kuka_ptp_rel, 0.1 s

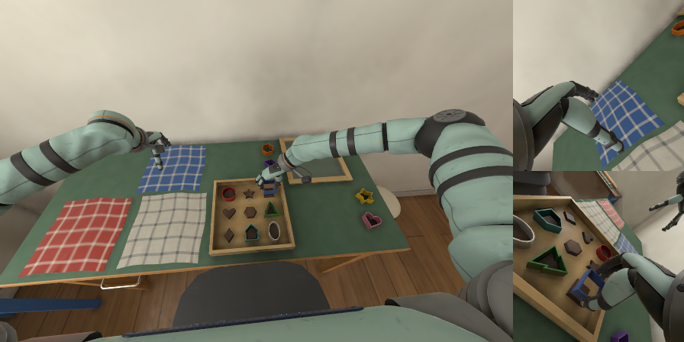R joints 79 49 -101 93 128 -32 -46, 438 -85 865, -1 0 -100, 1 100 0, 42, tips 13 10 105, 18 64 105, 3 65 106. L joints 49 67 -45 116 73 -87 84, 501 252 998, 0 0 -100, -100 0 0, 81, tips 13 10 103, 18 -89 104, 3 -90 105. Torso joints 304. Base. Head -5 50. Camera 104 -6 1424, 59 -6 -81, -9 -100 1

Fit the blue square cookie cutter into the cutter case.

R: PTP_REL {A1 -0.45, A2 -0.04, A3 0.09, A4 -0.03, A5 -0.39, A6 0.51, A7 -0.38}
R: GRIP(27.4)
